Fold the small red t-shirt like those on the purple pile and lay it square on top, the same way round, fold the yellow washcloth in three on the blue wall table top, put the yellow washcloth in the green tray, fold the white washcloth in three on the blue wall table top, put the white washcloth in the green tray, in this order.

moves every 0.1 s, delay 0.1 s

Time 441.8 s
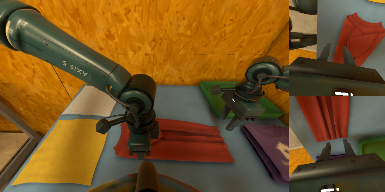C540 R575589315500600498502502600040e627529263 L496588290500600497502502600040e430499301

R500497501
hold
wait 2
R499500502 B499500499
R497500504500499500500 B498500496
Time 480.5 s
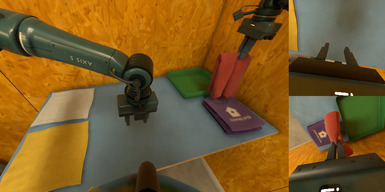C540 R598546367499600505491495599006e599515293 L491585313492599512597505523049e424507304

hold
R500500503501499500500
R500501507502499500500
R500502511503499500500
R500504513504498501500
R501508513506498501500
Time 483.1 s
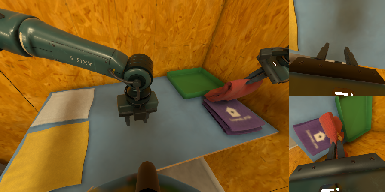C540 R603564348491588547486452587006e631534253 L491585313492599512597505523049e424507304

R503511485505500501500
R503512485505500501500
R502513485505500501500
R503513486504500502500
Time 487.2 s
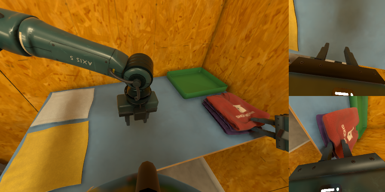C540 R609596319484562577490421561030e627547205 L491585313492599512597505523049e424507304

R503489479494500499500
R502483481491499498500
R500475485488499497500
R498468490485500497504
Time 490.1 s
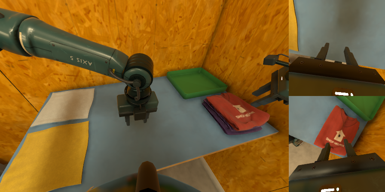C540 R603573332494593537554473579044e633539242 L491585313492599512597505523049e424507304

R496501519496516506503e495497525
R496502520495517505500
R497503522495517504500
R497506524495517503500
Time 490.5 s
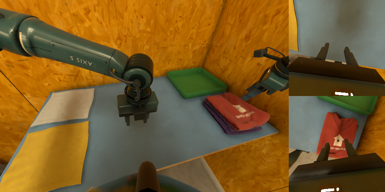C540 R601573340494595532574483565047e631538252 L491585313492599512597505523049e424507304

R498508525495517503500
R498510525494517503500
R499512524494518504503
R499516522495518504500
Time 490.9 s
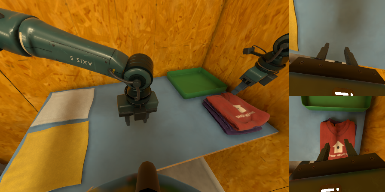C540 R600577350496597524588492546048e627537265 L491585313492599512597505523049e424507304

R499519519495517503500
R500522514495515502500
R500525509496513502500
R500526504
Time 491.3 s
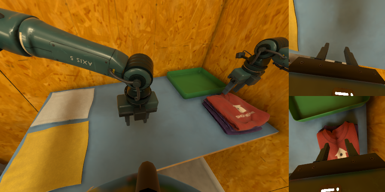C540 R600585357497598518597499524050e622539275 L491585313492599512597505523049e424507304

R500526502
R501521501500500500500
R501515501500500500503
R500512500
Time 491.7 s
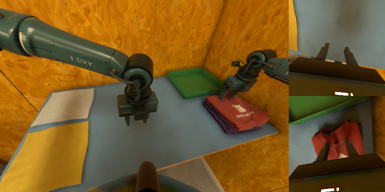C540 R600595358497599517598500520051e621542276 L491585313492599512597505523049e424507304

R500511500500500500507e500501500
R501508500e500500500
R502505501500500500508e500499500
R502504500
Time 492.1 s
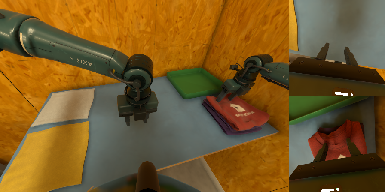C540 R600599358496599517598500520064e621543276 L491585313492599512597505523049e424507304

R503504500500500500509
R503504500
R503503500500500500508
R503503500
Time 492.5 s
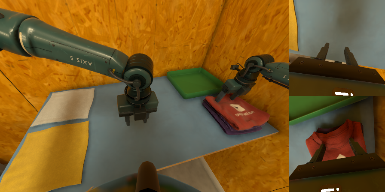C540 R601599359496598517598500520080e621543276 L491585313492599512597505523049e424507304

R502504500500500500505
R502504500
hold
hold
hold
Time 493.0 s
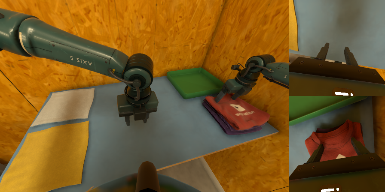C540 R602599359496598518598501520088e621543276 L491585313492599512597505523049e424507304

hold
R501496500
R501489499
R502479495
R503473490499500499500
R505475482
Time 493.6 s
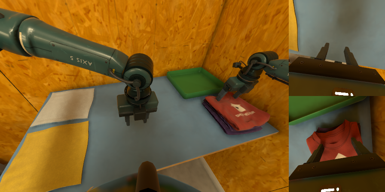C540 R602594358496598517598500520088e621541275 L491585313492599512597505523049e424507304

R507482475499500500503
R509489470499500500500
R509494468498500500500
R509498467
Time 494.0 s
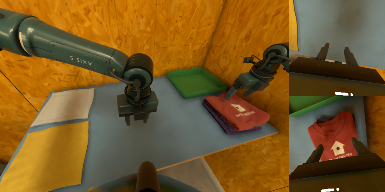C540 R605586349497599516598500520091e626539267 L491585313492599512597505523049e424507304

R508500467498500500500
R508502466498500500500
R508505467498500500503
R507512472497500500500
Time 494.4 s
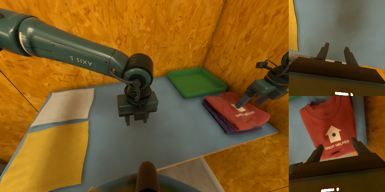C540 R608586335497599514598500520091e630540255 L491585313492599512597505523049e424507304

R506519478
R504520485498500500500
R503518492
R501517496
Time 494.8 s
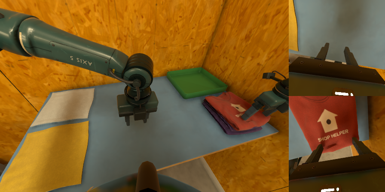C540 R611592325498599511598500520094e632541246 L491585313492599512597505523049e424507304

R501516498499500500504
R501512499
R501509500500500500504
R501506500
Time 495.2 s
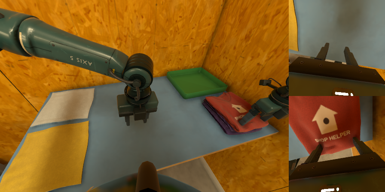C540 R612598324498599510598500520098e632541246 L491585313492599512597505523049e424507304

hold
R501504500
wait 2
R501496500
R500488500500500500497
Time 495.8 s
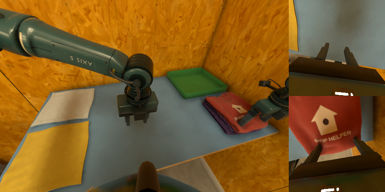C540 R612599324498599511598500520102e633541245 L491585313492599512597505523049e424507304

R499477501500502500500
R496467502501504500497
R492464503502507500500
R487466504502508500497
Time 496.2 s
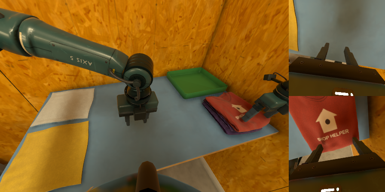C540 R611590324498599511599500517096e632540246 L491585313492599512597505523049e424507304

R482469504501510500500
R478471503501512500495
R476475500501515500500e497492512
R475480498500516500497e496490512
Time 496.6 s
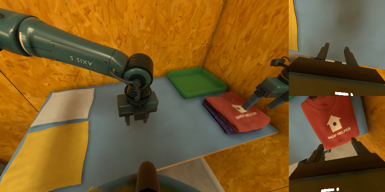C540 R604577326500599514600500503088e632539250 L491585313492599512597505523049e424507304

R478487498500514500500e497493511
R483493498500510500500
R490497498
hold
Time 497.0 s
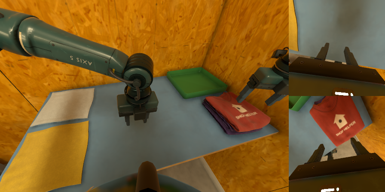C540 R595570325503599514599500483085e630536254 L491584313492599512597505523049e424507304

hold
hold
B500501501
B499505503
R500500500500501500500 B497509506
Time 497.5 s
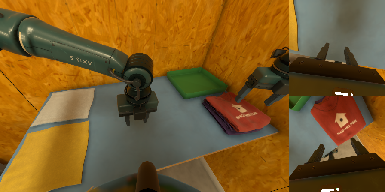C540 R594570325503599514598500483085e630536254 L491584313492599512597505523049e424507304

B495514509
R499500500500500500500 B493519512
B492524515
B491527517
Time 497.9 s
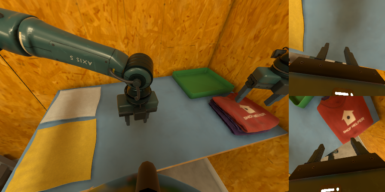C540 R594570325502599514598500482085e631536254 L491584313492599512597505523049e425507305

B490530519
B489533521
B487536523
B487537524
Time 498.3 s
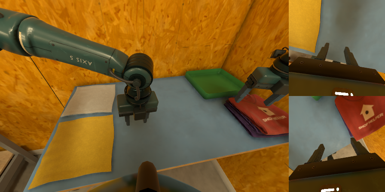C540 R594570325502599514598500482085e632536254 L491584313492599512597505523049e426507305

B487538524
R501500500 B487539525
B486539525
B486538525
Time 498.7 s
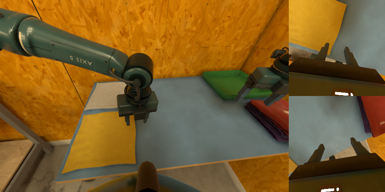C540 R594570325503599514598500482085e633536254 L491584313492599512597505523049e427507305

B487536524
B488534522
B489531520
B491528518
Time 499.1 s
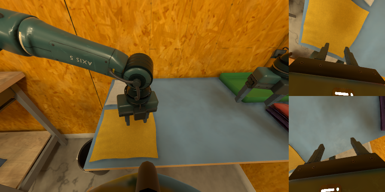C540 R594570325503599514598500482085e632536254 L491584313492599512597505523049e426507305

B492524516
B493520513
B494516510
B497511507
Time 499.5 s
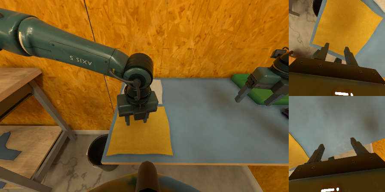C540 R594570325503599514598500482085e631536254 L491584313492599512597505523049e425507304

B498506504
hold
hold
hold
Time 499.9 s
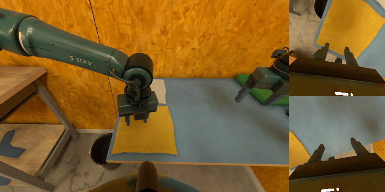C540 R594570325503599514598500482085e630536255 L491584313492599512597505523049e424507304

hold
hold
hold
R498500499500497500500 L499501499500498500500
R495500499500494500496 L498502499499496499500
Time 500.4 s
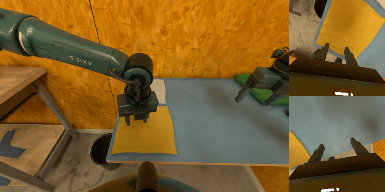C540 R594570325503599514598500482085e630536255 L491584313492599512597505523049e424507304

R492501498500491500500 L496503498499493498500
R489501497500488500495 L495504497499491498497
R485502496500484500500 L493505496499488498500
R482503495500481500496 L493506496498486497500
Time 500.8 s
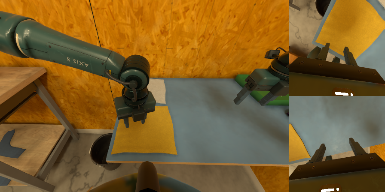C540 R591571324501599514600500497076e630536255 L490586312493599510594503534046e422507304

R479505494500480500500 L492506496498485497500
R478505493500480500496 L492506496498484497500
R477506493500480500500 L492506496499485497500
R476507493499480500496 L492506496499485497497
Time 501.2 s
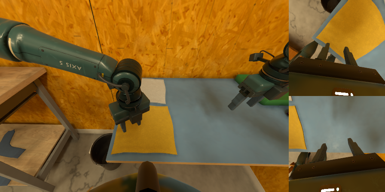C540 R582572321497599514597499525068e630536256 L486588310496600506584500554046e418509303

R475509493499480501500 L492506496498485497500
R474509492500480501496 L492506496498485497497
R473509492500481500500 L492506495498485497500e489501496
R472510491500480500495 L493506495498485497500e489501496
